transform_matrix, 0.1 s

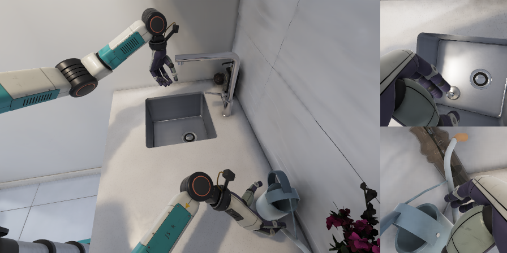R 728 8 111, 90 24 -37, 20 -97 -16, 93, tips 15 -10 122, 21 103 119, 4 105 123, -13 105 119, -28 102 98. L 514 530 180, 44 -50 -75, 57 -49 66, 30, tips 14 -26 122, 21 -70 123, 4 -70 123, -12 -70 120, -28 -72 108. Camera 498 -88 639, 8 61 -79, 99 -16 -2
right matrix: 0.400 0.196 0.895 0.728 -0.072 -0.967 0.243 0.008 0.914 -0.161 -0.373 0.111; gripper: 0.093; thumb: 0.015 -0.010 0.122; index: 0.021 0.103 0.119; middle: 0.004 0.105 0.123; ring: -0.013 0.105 0.119; little: -0.028 0.102 0.098
left matrix: 0.694 0.570 0.439 0.514 0.716 -0.486 -0.501 0.530 -0.072 0.662 -0.746 0.180; gripper: 0.030; thumb: 0.014 -0.026 0.122; index: 0.021 -0.070 0.123; middle: 0.004 -0.070 0.123; ring: -0.012 -0.070 0.120; little: -0.028 -0.072 0.108

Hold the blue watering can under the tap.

right matrix: 0.403 0.197 0.894 0.752 -0.071 -0.967 0.245 0.014 0.912 -0.163 -0.375 0.106
left matrix: 0.695 0.571 0.438 0.514 0.715 -0.486 -0.502 0.530 -0.073 0.662 -0.746 0.179; thumb: 0.015 -0.025 0.122; middle: 0.004 -0.070 0.122
